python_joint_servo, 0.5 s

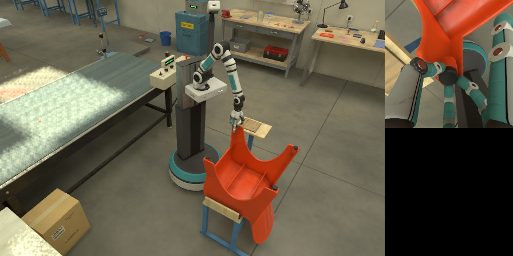R joints -9 27 128 0 25 169, 458 63 488, 0 0 -100, -94 -34 0, 29, tips 0 -23 147, 99 -32 140, 13 18 146, -13 18 147, -89 -29 145. Torso joints 805. Base. Camera 1657 -1266 1840, -63 46 -62, 59 81 0
arm.servo_j([-0.155, 0.474, 2.229, -0.001, 0.441, 2.949])
arm.gripper.move(0.029)
arm.move_thumb(0.000, -0.023, 0.147)
arm.move_index(0.099, -0.032, 0.140)
arm.move_middle(0.013, 0.018, 0.146)
arm.move_ring(-0.013, 0.018, 0.147)
arm.move_little(-0.089, -0.029, 0.145)
torso.move(0.805)
base.move(0.000, 0.000, 0.000)

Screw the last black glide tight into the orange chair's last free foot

arm.servo_j([-0.154, 0.470, 2.231, 0.002, 0.442, 2.382])
arm.gripper.move(0.036)
arm.move_thumb(0.000, -0.028, 0.146)
arm.move_index(0.100, -0.032, 0.140)
arm.move_middle(0.016, 0.022, 0.146)
arm.move_ring(-0.016, 0.022, 0.146)
arm.move_little(-0.090, -0.029, 0.144)
